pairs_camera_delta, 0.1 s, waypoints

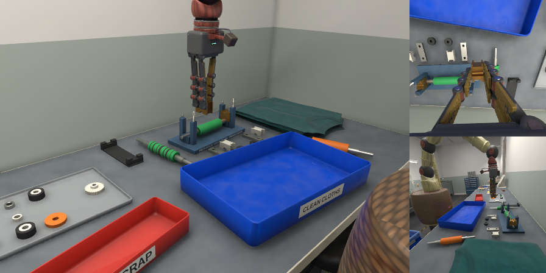R -1 -101 876, -3 92 40, -66 28 -69, 25. Base. Camera 434, 2 -92 -39

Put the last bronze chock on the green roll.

position x=-16 y=-18 z=+19 rotation rx=-0.5 ry=+0.3 rz=+0.1 grip=-11 | base forward=+1 left=+0 turn_left=+0.0
